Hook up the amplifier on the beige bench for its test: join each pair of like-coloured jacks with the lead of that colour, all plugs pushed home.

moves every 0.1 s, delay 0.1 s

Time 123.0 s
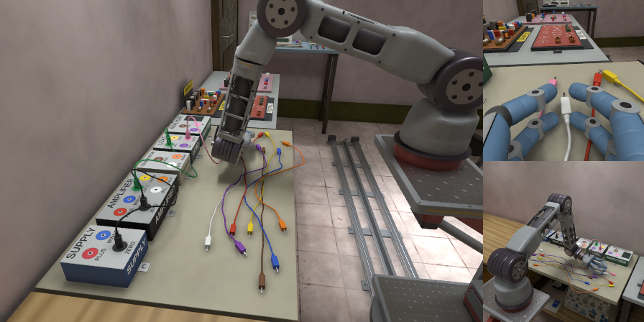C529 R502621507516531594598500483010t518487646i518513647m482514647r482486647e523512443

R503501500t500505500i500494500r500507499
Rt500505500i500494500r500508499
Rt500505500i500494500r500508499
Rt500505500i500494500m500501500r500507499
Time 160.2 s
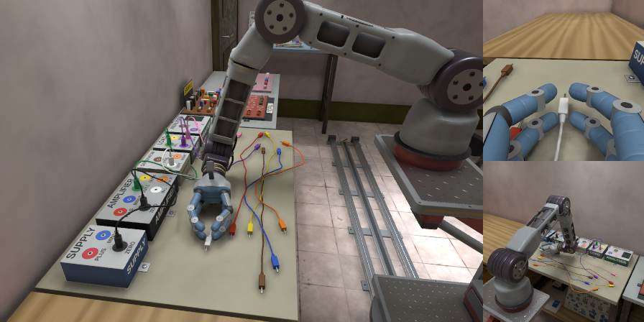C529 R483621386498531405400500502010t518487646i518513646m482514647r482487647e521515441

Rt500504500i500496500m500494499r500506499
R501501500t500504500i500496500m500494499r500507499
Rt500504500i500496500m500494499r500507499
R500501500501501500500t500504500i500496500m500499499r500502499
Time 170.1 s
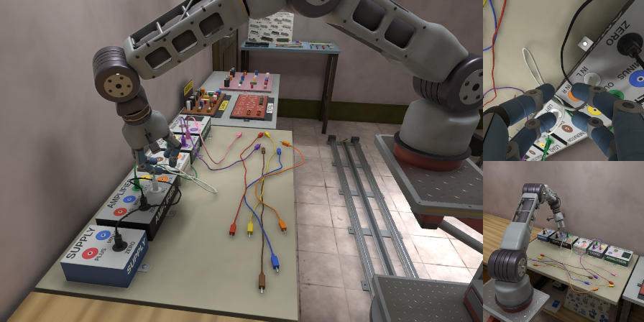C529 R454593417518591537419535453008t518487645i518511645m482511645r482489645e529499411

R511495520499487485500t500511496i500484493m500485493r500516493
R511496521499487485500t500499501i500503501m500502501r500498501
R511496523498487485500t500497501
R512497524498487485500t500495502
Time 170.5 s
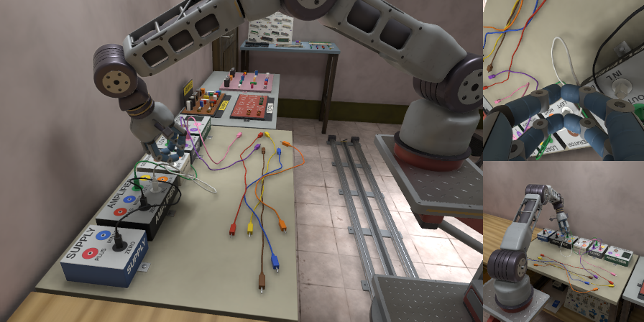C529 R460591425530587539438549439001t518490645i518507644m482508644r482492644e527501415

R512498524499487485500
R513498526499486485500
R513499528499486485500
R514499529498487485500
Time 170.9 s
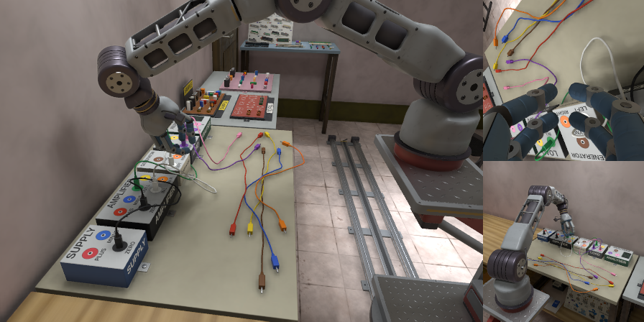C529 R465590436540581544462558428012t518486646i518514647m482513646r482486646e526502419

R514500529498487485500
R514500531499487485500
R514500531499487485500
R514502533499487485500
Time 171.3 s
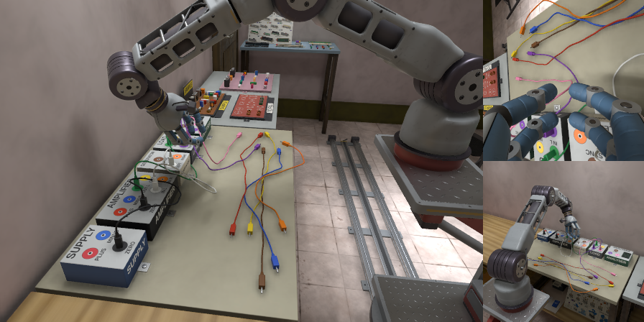C529 R471589448547572550489562422012t518486646i518514647m482514646r482486646e526502423

R515502534498486485500
R515503534498486485500
R515503535499487486500
R515504536499487486500
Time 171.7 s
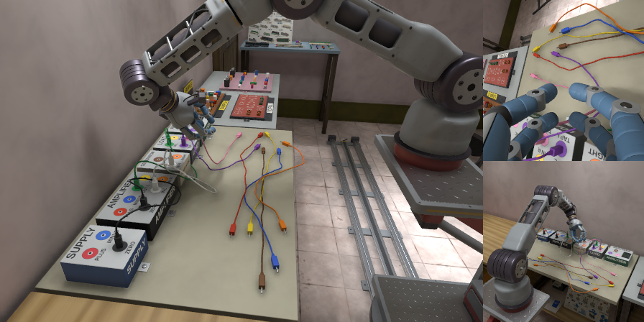C529 R477590463551563558517559421012t518486646i518514647m482514646r482486646e526501428

R516504537499486485500
R516505538499486485500
R515506537499487485500
R515506538498487485500
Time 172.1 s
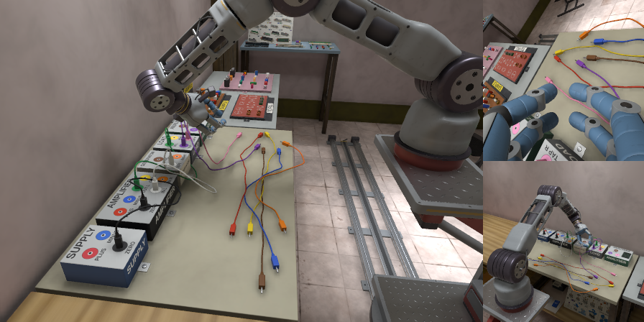C529 R484592478551554567543551426012t518486646i518514647m482514646r482486646e526501434

R516508539498486485500
R516509539498486486500
R516511539499487486500
R515512539499487485500
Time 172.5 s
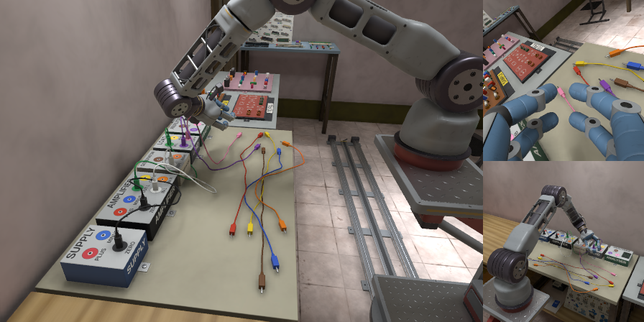C529 R490595494548545575566537435012t518486646i518514647m482514646r482486646e527501441

R515513538499486485500
R515515536498486485500
R514517534498487486500
R512520532498487486500
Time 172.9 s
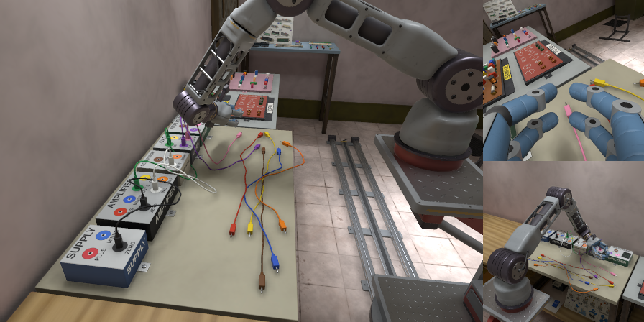C529 R496600510542537583583520449012t518486646i518514647m482514646r482486646e527503448

R510520525499488487500
R507520518499490489500
R504518511499492492500
R502514506499494494500
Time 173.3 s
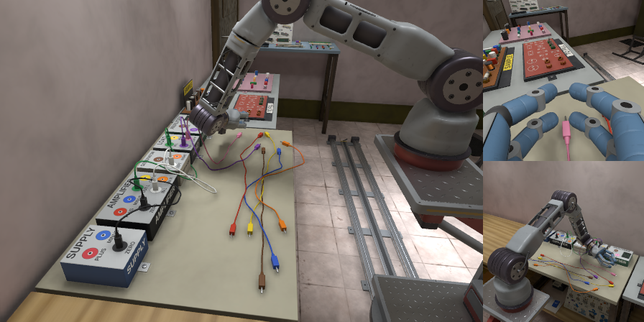C529 R499608520535532588592504462012t518486646i518514647m482514646r482486646e526508453

R501508502500496497500
R500504500
R500500500500500500500
hold
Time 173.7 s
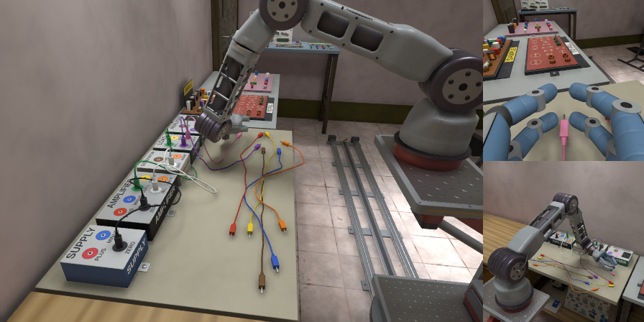C529 R499611521532531590594500466012t518486646i518514647m482514646r482486646e525510453

hold
hold
hold
R498505498
R497511496500501500500
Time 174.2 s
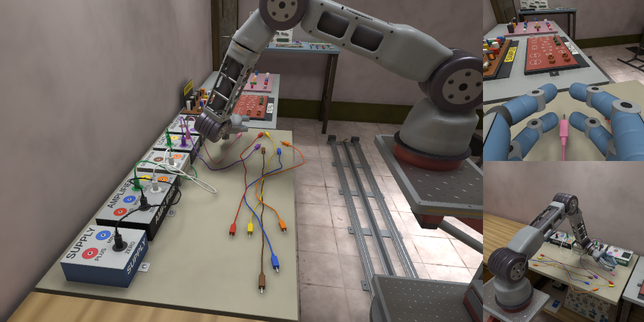C529 R499612521532531589594500466012t518486646i518514647m482514646r482486646e525510453

R497515496500502500500
R499516497500503500500
R499516498
R500514498
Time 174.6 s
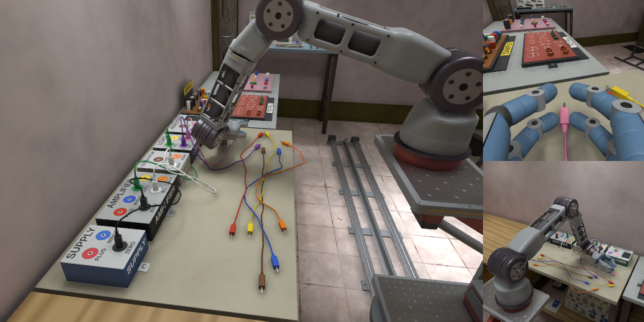C529 R499618519535531588593500463012t518486646i518514647m482514646r482486646e523517453

R500510499
R500508500
hold
hold
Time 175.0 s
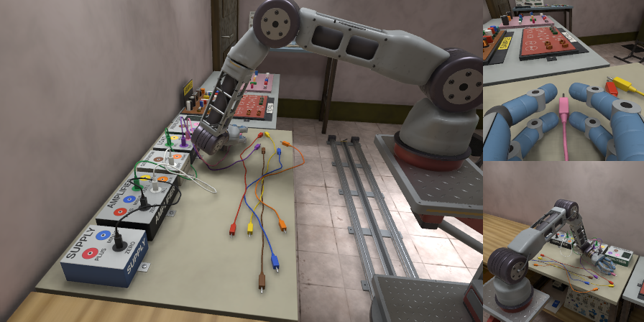C529 R498621519535531588593500463012t518486646i518514647m482514646r482486646e522520453

Rt500501500i500498500m500499500r500501500
Rt500504500i500495500m500496500r500504500
Rt500504500
Rt500504500i500495500m500495500r500505500
Rt500504500i500495500m500494500r500505500
Rt500504500i500495500m500493499r500506499
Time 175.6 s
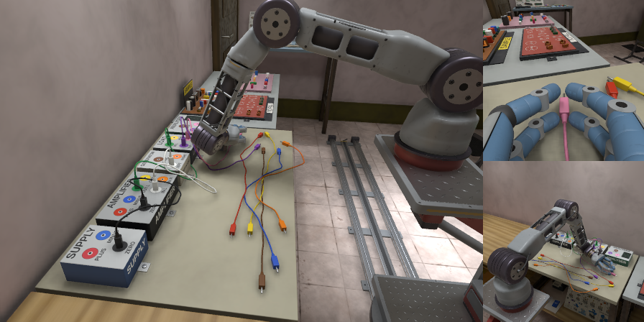C529 R498621519535531588593500463002t518491646i518509647m482513647r482488647e522519453

Rt500504500i500496500m500493499r500507499
Rm500492499r500507499
Rt500508496i500487494m500485493r500514494
Rt500503498i500494497m500492496r500506497
Rt500504498i500493497m500490496r500507497
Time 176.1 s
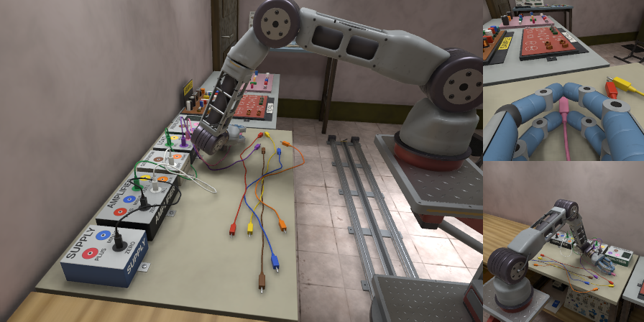C529 R498621519535531588593500463000t518494646i518506647m482510648r482492647e522519453

R500500501496500502500t500516492i500476487m500473486r500524487
R500498502492500503500t500528482i500461471m500458471r500539472
R501498502491500504500t500534475i500454460m500451459r500546461
R501498502492500503500t500533476m500453460
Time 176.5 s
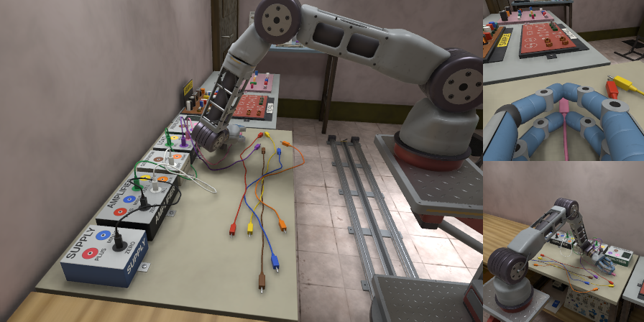C529 R498621519534538586593500463000t518495646i518505646m482508647r482493647e524515454

R501499501495500502500
R500499501497500501500
R500498500498500501500
R500494501497500501500
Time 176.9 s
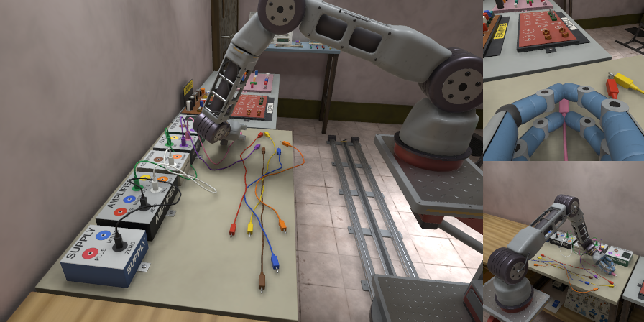C529 R499620520533544583593500463000t518496645i518505646m482508647r482493647e525511455

R500489500
R501484498499500501500
R500477497498501503500
R499469496496503505500
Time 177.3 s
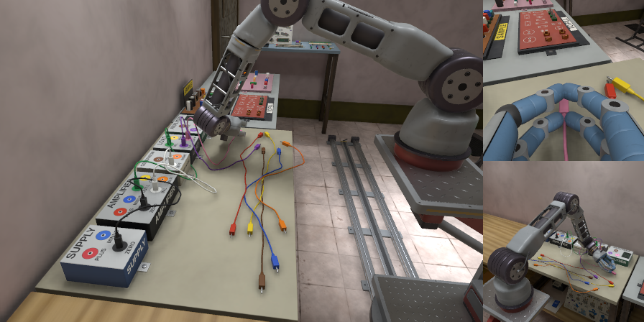C529 R499616519532547582593500463000t518496645i518505646m482508647r482493647e528505454

R497463497493506508500
R495462497490507510500
R493465498488508512500
R492470498488508512500
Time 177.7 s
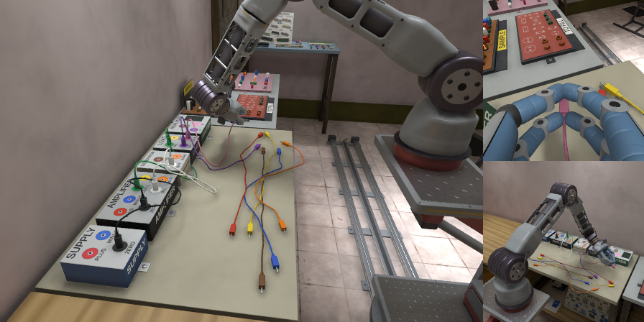C529 R497601518532559574589507456000t518496645i518505646m482508647r482493647e536489455

R490475499488508513500
R489478499488508513500
R489482500488509513500
R488485500488509512500
